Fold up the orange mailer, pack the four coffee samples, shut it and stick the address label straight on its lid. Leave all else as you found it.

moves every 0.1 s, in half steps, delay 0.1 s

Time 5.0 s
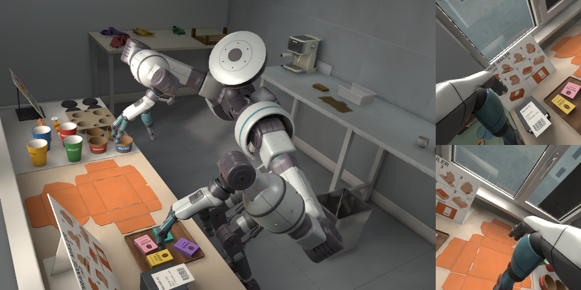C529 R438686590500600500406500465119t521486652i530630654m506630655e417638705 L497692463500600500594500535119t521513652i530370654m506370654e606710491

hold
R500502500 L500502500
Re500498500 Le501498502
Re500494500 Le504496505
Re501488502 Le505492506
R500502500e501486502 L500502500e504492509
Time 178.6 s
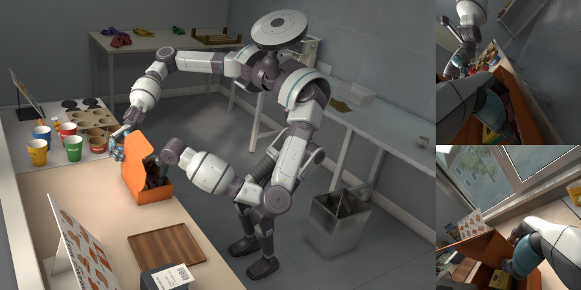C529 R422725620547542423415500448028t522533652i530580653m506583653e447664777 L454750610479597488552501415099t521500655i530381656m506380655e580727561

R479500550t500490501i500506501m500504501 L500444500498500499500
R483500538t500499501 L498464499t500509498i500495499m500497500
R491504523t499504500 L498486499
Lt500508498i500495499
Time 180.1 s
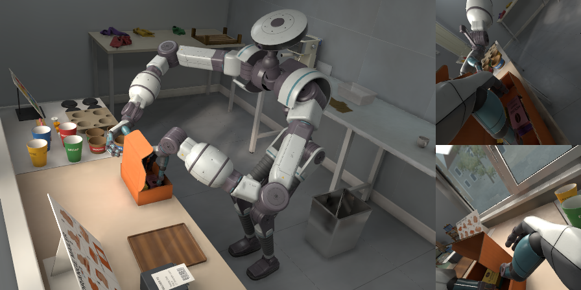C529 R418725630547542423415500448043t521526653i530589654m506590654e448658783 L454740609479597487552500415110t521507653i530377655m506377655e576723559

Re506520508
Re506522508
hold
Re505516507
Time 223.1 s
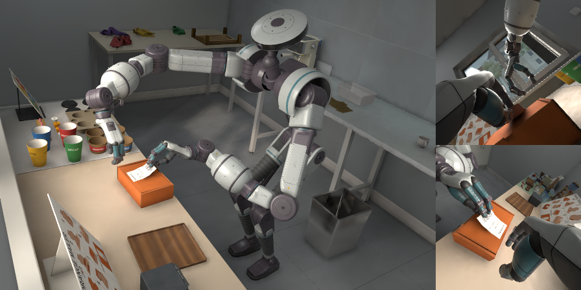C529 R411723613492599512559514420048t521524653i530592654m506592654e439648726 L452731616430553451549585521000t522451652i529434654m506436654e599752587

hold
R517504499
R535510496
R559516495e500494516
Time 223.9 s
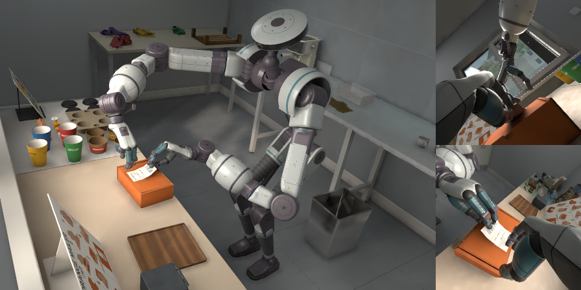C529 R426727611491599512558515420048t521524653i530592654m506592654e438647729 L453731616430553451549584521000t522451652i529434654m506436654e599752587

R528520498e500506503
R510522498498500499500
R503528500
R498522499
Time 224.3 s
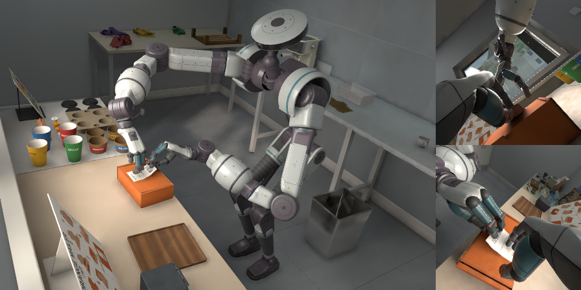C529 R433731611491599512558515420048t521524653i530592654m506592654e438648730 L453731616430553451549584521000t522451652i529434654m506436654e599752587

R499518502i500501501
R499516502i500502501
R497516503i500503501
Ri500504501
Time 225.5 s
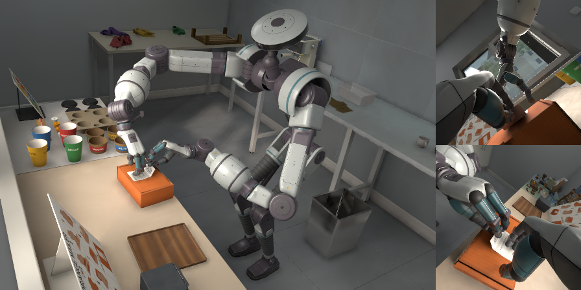C529 R433733610493599510559512420047t521524653i530590655m506592654e438651730 L451729615431553451549584521002t521457653i529433653m506435655e597752587

Ri499508501 Lt501502499i500492501m500491500
Lt501507499i500489501m500486500
R499514502i500509501 Lt501508499i500491501m500488500
Lt500506499i500494500
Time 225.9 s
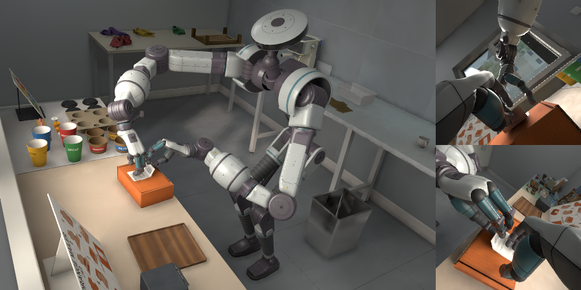C529 R433733610493599510559513420047t521524653i530590655m506592654e438651730 L450728615430553451549584521014t521462653i529427654m506428654e596752587

hold
Ri500509500 L503500503
L509500505t500498499
L517500511t500496499e508502499
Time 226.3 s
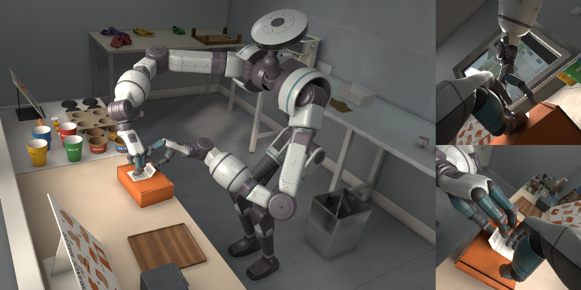C529 R433733611493599510559513420048t521524653i530591655m506592654e438651730 L450727615430552451549585521032t522472653i529419654m506419654e596752587

L523498517t500494499e512502502
Ri499507501 L532494524t500493499e516506506
L541490532t500492499e521508510
R499508502i499503501 L551486530t500491499e526508509
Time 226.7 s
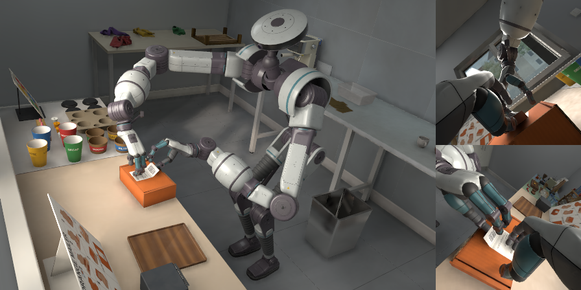C529 R433733610493599510559513420050t521524653i530595654m506592654e438651730 L454728617430552451549585521033t522472653i529419654m506419654e599752587

R497506503 L558478521t500490499e533504502
R499496502i498501501 L563470493t500490499e542494481
R497482500i498500500 L569464459e557478454
R500470500i499497500 L569468428t500499500e573462436
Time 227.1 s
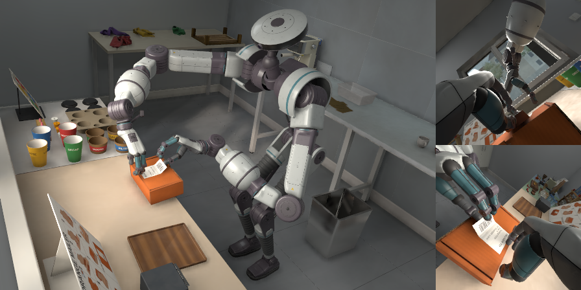C529 R433733611493599510559513420051t521524653i530598655m506592654e438650730 L465724621430552451549585521026t522465653i529419654m506419654e606753586

R504468501i501495499 L568474414t500502501e583448427
R513482509 L568482408e592440426
R526498519 L568484408e596432427
R529510522i500499500 L563486414e591428433
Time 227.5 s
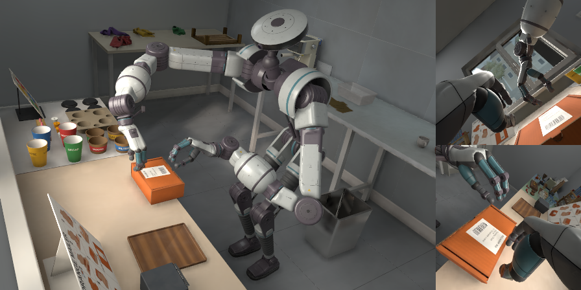C529 R434727611492599511559514420049t521524653i529594655m506592654e438647732 L480718604430553452549584521025t522465653i529419654m506419654e623743572

R521516518i500499500 L556486422e582426444
R512524510 L541490443e561442460
R505532504 L522496468e531468479
R500532500 L505500488
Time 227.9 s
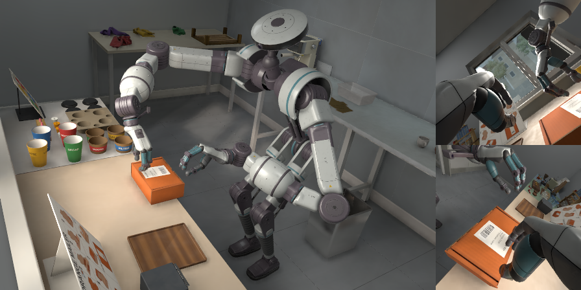C529 R439730615491599511558514420048t521524653i530592655m506592654e438647736 L492715588430553452549584521026t522465653i529419654m506419654e640728559

R497522500 L500500497
hold
R499506502502502501500
R499496502e500488497
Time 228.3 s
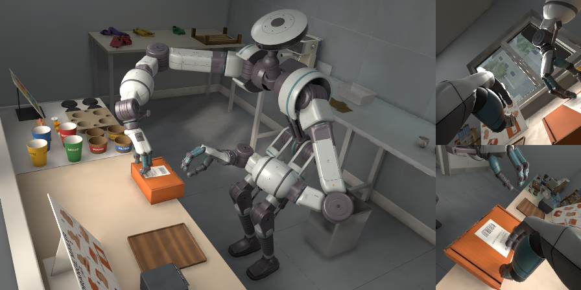C529 R439734615492599510559513420048t521524653i530591654m506592654e438649735 L493715587430553451549584521026t522465653i529419654m506419654e642726558

R497478500i500502501e500480500
R502470501e500478503
R510474506
R520486514i500499500
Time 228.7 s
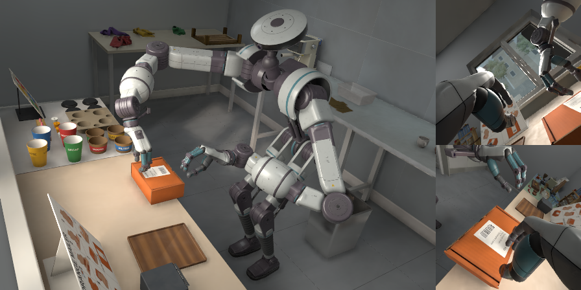C529 R439730615492599511558514420049t521524653i530593655m506592654e438646736 L492716587431553451549584521026t522465653i529419654m506419654e642727559

R527494521
R526506522
R518518516
R509528505e500508500
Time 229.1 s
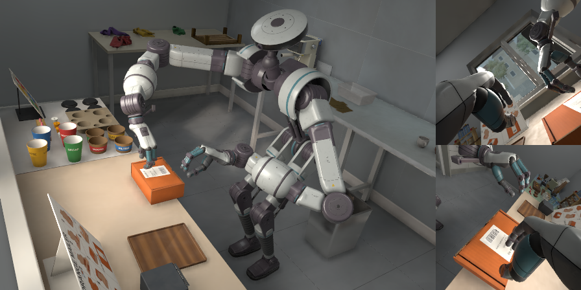C529 R443728618491599511558514420048t521524653i530592655m506592654e438645740 L493715587431553451549584521026t522465653i529419654m506419654e642727559

R502532501e500510494
R498526499e500510494
R500516500
R499514502i500501500
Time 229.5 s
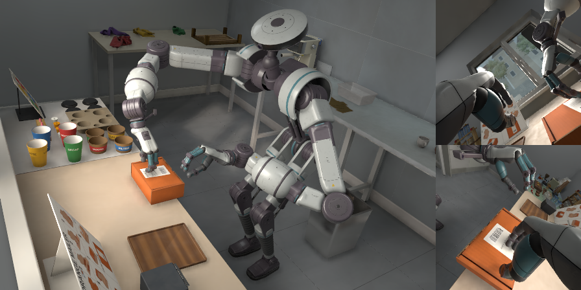C529 R445734619492599511558514420048t521524653i530591655m506592654e438647740 L493716587431553451549584521026t522465653i529419654m506419654e642727559

Ri500502500
hold
Ri500503500
hold
Ri500503501m500501501
Ri500503501
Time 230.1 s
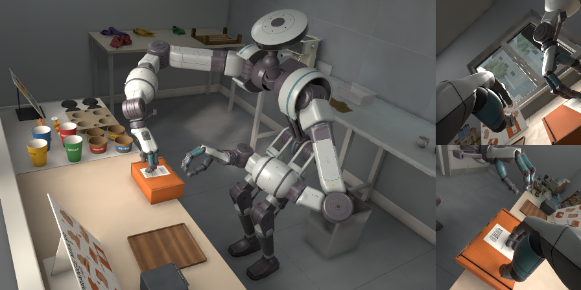C529 R445734619492599510558513420047t521524653i530591654m506592654e438648740 L493715587431553451549584521026t522465653i529419654m506419654e642727559

Ri500504501
hold
Rm499502501 L496502499
Ri500505501
hold
Rm500502502
hold
Ri501505501 L497502500
L498512512
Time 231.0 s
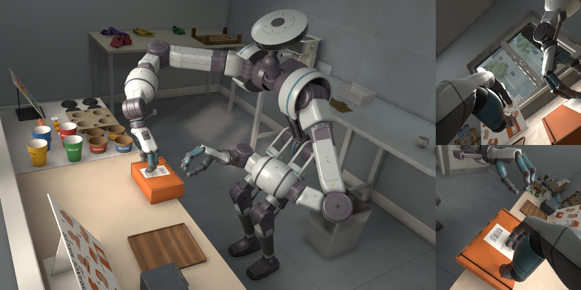C529 R445734619492599510558513420047t521524653i530591654m506592654e438647740 L492715587431553451549584521026t522465653i529419654m506419654e641727559

Ri500505501 L498522527501500498500
L497540550504500498500
L495554567507500498500e484554552
R499512502 L495564580507500498500e482558561
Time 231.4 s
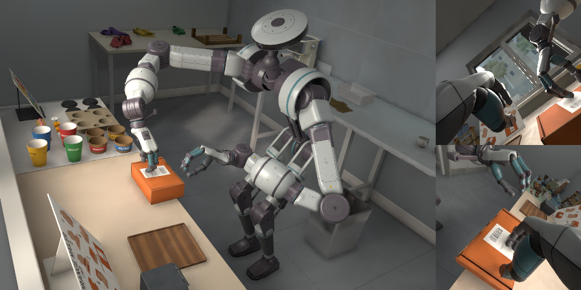C529 R445734619492599510558513420048t521524653i530592655m506592655e438647740 L492720593431554452550584522026t522465653i529419654m506419654e640732563

R499506502i500506501m500503501 L495564583507500498500e484558565
R499494502 L495566583508500496500e484556568
R500480500i500505500 L492564580508500496500e484552568
R498470499i500501499m500500499 L484564578507500498500e477548567
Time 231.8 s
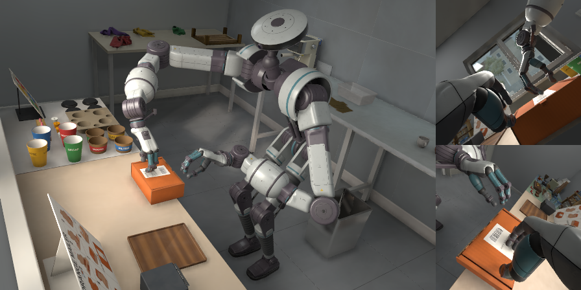C529 R445733619492599511558513420050t521524653i530595656m506594655e438647740 L492733610432557455551582527026t522465653i529419654m506419654e637744577

R497468497i500496499m500498499 L473562575507500498500e470544566
R495480496500502500500 L462552557507500498500e465536554
R495492493500504500500i500496500 L456540536507500498500e462526539
R494500492500506500500i500498500 L457524511e466514516
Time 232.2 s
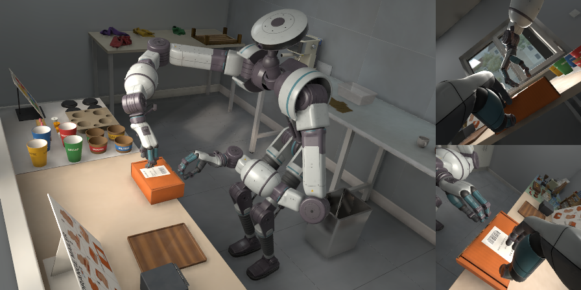C529 R445728619492599511558514420050t521524653i530595655m506593655e438644740 L488744624432560457552580530026t522465653i529419654m506419654e631753590

R494500492500506500500 L462510492e472506499
R494500492500506500500 L467502480
R495500493500504500500 L469500481
R494500495500504500500 L469500481
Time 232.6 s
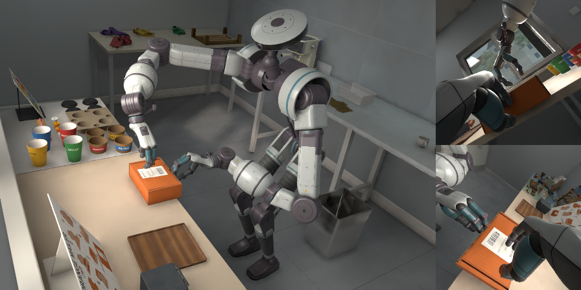C529 R444727618492599512554514417048t521524653i530592655m506593655e438644739 L479749625433561458552579532025t522465653i529419654m506419654e624756592

R494502495500504500500 L470500480
L473500482
R500500497 L479500487
L494498498e495496490
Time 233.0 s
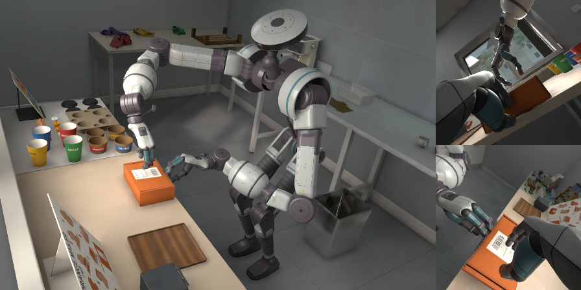C529 R442728616493599512552514416048t521524653i530592655m506593655e438644739 L472749621433561458552579532025t522465653i529419654m506419654e620755592

L510496506m500498501
L518496510
L518500510m499500500
L510500506m500501500
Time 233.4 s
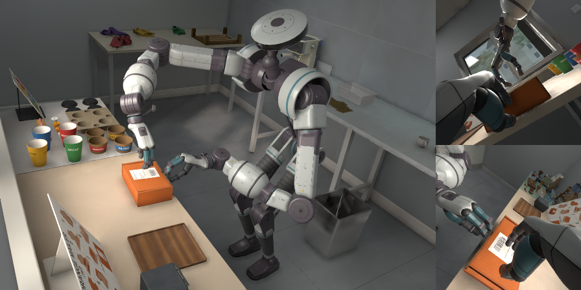C529 R442727616493599512552514416048t521524653i530592655m506593655e438644739 L473748622433561458552579532026t522465653i529419654m506418655e620755591

L503500503
hold
hold
R500508500500502500500 L509486489
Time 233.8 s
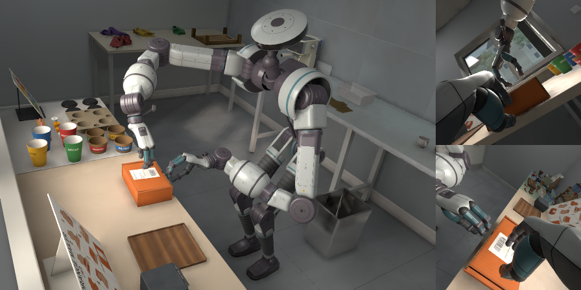C529 R442727616493599512552514416048t521524653i530592655m506593655e438644739 L474748622433561458552579532026t522465653i529419654m506419655e621755591

R500516500500504500500 L519468474
R502526501500506500500 L530450455e525472453
R502530501500506500500 L538438440e532460438
R503530503500506500500 L539440426e540452429
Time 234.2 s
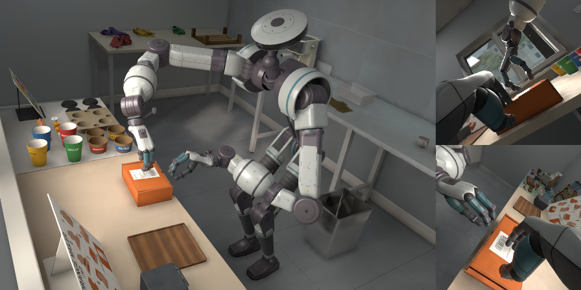C529 R442731616493599512549514414048t521524653i530592655m506593655e438645739 L479740616433561458552579532026t522465653i529419654m506419655e624752587

R503524503500506500500 L537450416e547446430
R502514501 L535456409e551438428
R499510504 L535460406e555430429
R497500503 L533464405500500500500e557424430
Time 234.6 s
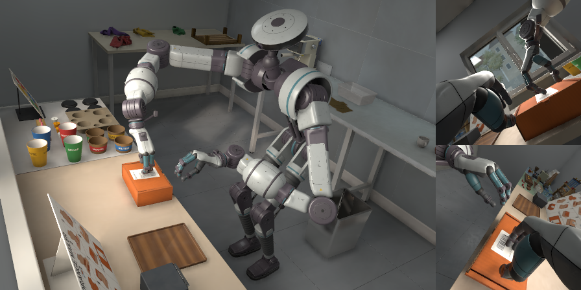C529 R443734616494599511546513412047t521524653i530591654m506592654e438646739 L487730598433562459552579532026t522465653i529419654m506419655e634741572

R499488502i500502500 L531466408e556422437
R500476500i500501500 L525472427e544434451
R502468501 L519478450e530450468
R512478508 L511490475
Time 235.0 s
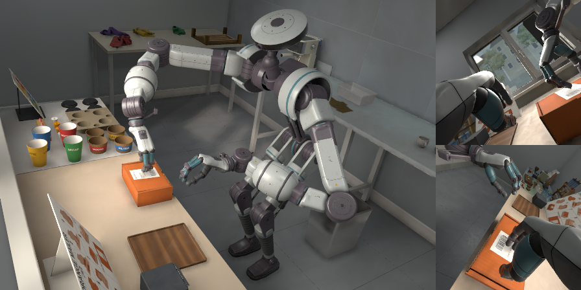C529 R443731617493599512547514413048t521524653i530593655m506592655e438645740 L493724581433562459553579532026t522465653i529419654m506419655e645725558

R521488513i500499500 L502496491
R528500516e501488514
R528504516
R522514511
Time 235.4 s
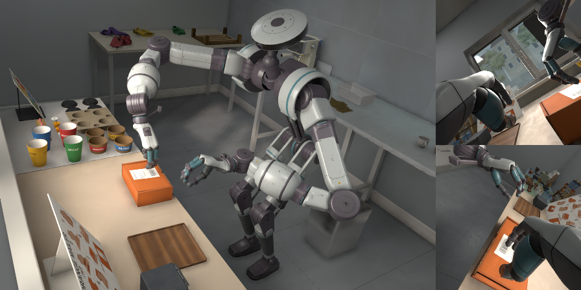C529 R447729619493599512546514413048t521524653i530592655m506592655e439642742 L493723579433562459553579532026t522465653i529419654m506419655e647722556

R509526505
R502532501
R500528500
R500518500
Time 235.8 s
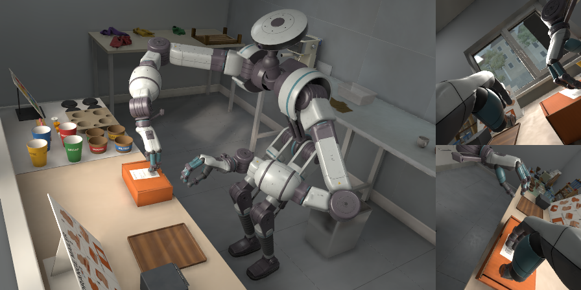C529 R449734620493599512546514413048t521524653i530592655m506592655e439644743 L493723579433562459553579532026t522465653i529419654m506419655e647722556

Ri500501500
R499510502
hold
Ri500502501m500502501
Ri500503501
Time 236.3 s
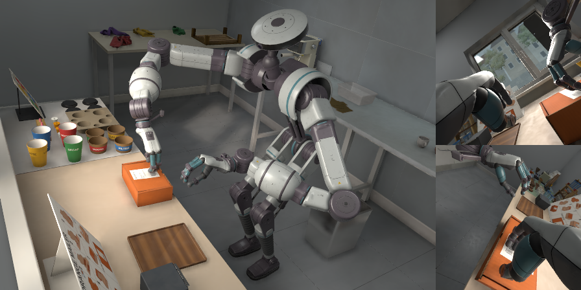C529 R449734620494599511547513412047t521524653i530591654m506591654e439645743 L494723579433562459553579532026t522465653i529419654m506419655e647722556

Rm500503501
hold
Rt500499500i500505501m500504501 Lt500501500i500499501m500499500
R500504500t500495500i500509500m500508501 Lt500505500i500495501m500495500
R500496500t500494500i500512500m500511501 Lt500507500i500493500m500493500
R500480500i500512500m500511501e501478496
R499464502i500504500m500508500
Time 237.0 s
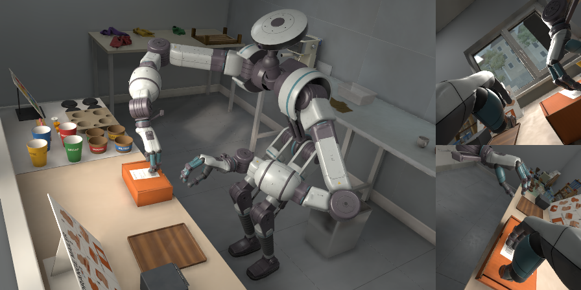C529 R449734620494599512546513412053t521521653i530595655m506595654e439645743 L493723579433562459553579532031t521468653i529416655m506416655e647722556

R489454509i500497500m500500499
R479456524m500496499
R458456543i500496500m500495500
R442460556e507486556
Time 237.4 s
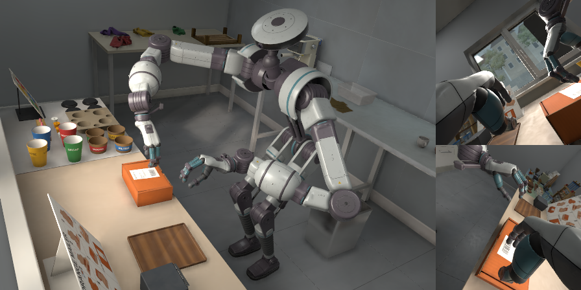C529 R447726622493599512547514413063t521518653i530600655m506602654e439641746 L494723579433562459553579532040t521472653i529412655m506412655e647721557

R436464563
R441466560
R454474545
R470484529
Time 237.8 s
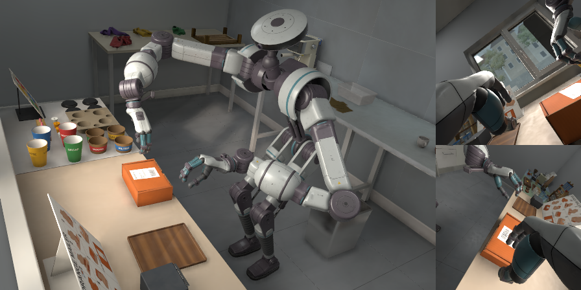C529 R435718635493599512547513413060t521518653i530598655m506598655e441639758 L493723579433562459553579532040t521472653i529412655m506412655e647722556

R486494514
hold
hold
hold
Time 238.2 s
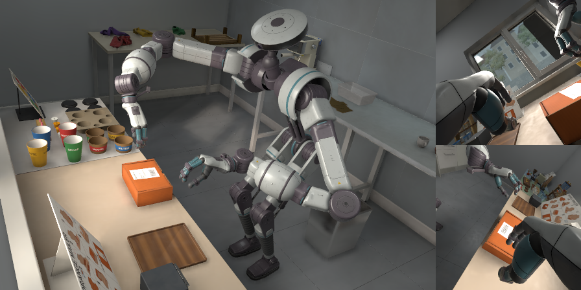C529 R431715639494599512547514413060t521518653i530598655m506598655e441639762 L493723579433562459553579532040t521472653i529412655m506412655e647722556

hold
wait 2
L502500501
hold
hold
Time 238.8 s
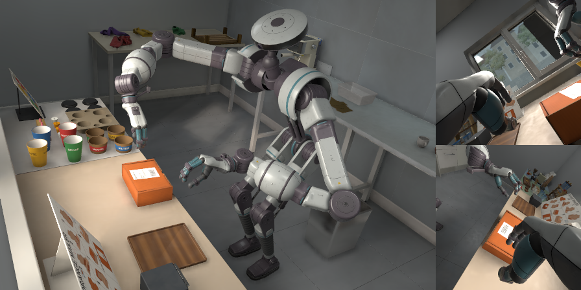C529 R431715639493599512547514413060t521518653i530598655m506598655e441639761 L493723579433562459553579532040t521472653i529412655m506412655e647722556

hold
hold
hold
hold
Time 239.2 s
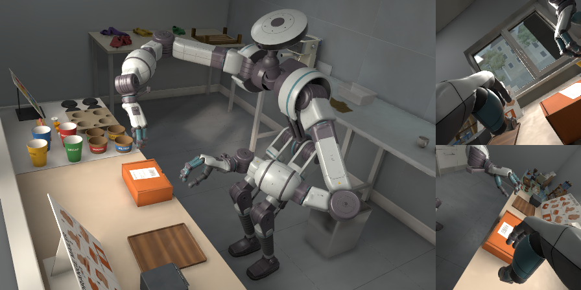C529 R431715639493599512547514413060t521518653i530598655m506598655e441639761 L494723579433562459553579532040t521472653i529412655m506412655e647722556

hold
hold
hold
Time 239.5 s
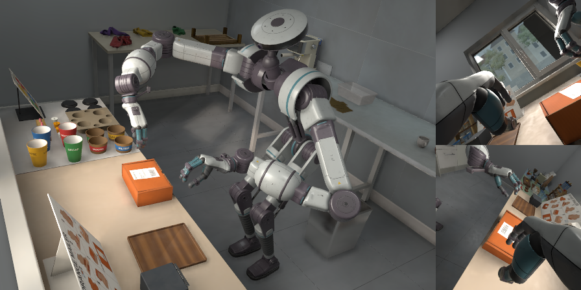C529 R431715639493599512547514413060t521518653i530598655m506598655e441639761 L494723579433562459553579532040t521472653i529412655m506412655e647722556

hold
hold
hold
hold
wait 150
done
